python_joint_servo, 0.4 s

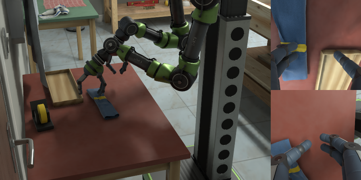R joints -16 -20 139 -12 -84 -161, 358 -162 847, -5 1 -100, -99 9 5, 16, tips 0 -17 145, 12 16 147, -12 16 147. L joints -38 6 105 -34 -72 -138, 520 -19 824, 21 2 -98, 97 9 21, 72, tips 0 45 146, 12 -44 147, -12 -44 147. Torso joints 565. Base. Camera 704 1566 1650, -22 -86 -46, -97 25 -1
right.servo_j([-0.282, -0.343, 2.419, -0.217, -1.465, -2.815])
right.gripper.move(0.016)
right.move_thumb(0.000, -0.017, 0.145)
right.move_index(0.012, 0.016, 0.147)
right.move_middle(-0.012, 0.016, 0.147)
left.servo_j([-0.658, 0.103, 1.841, -0.602, -1.252, -2.414])
left.gripper.move(0.072)
left.move_thumb(0.000, 0.045, 0.146)
left.move_index(0.012, -0.044, 0.147)
left.move_middle(-0.012, -0.044, 0.147)
torso.move(0.565)
base.move(0.000, 0.000, 0.000)

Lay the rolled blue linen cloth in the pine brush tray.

right.gripper.move(0.017)
right.move_middle(-0.012, 0.017, 0.147)
left.servo_j([-0.657, 0.105, 1.846, -0.600, -1.258, -2.419])
left.gripper.move(0.073)
